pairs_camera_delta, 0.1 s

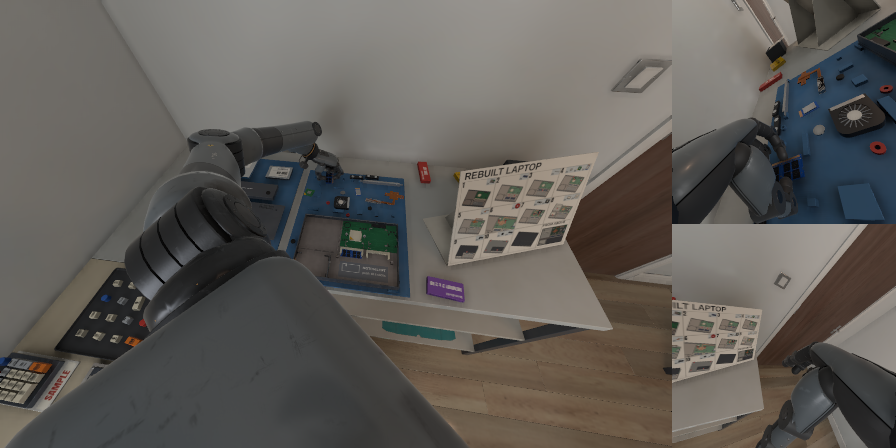R 555 45 252, 0 58 82, 74 -55 39, 96, tips 17 -13 122, 29 106 123, 6 107 125, -18 107 121. L -25 -185 913, 2 57 82, -96 24 -14, 12, tips 17 -25 108, 25 -64 110, 6 -44 69, -13 -41 62. Base. Head 48 55. Camera 662, 0 -58 -82

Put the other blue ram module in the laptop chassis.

R: position x=+0 y=+0 z=+0 | L: position x=+0 y=-2 z=-4 rotation rx=+0.0 ry=-0.2 rz=-0.2 grip=-12 thumb thumb_x=+1 thumb_y=-3 thumb_z=-1 index index_x=-1 index_y=+6 index_z=-2 middle middle_x=+0 middle_y=+0 middle_z=+1 ring ring_x=+0 ring_y=+0 ring_z=+0 | base forward=+0 left=+0 turn_left=+0.0 | head pan=-0.1 tilt=+0.0
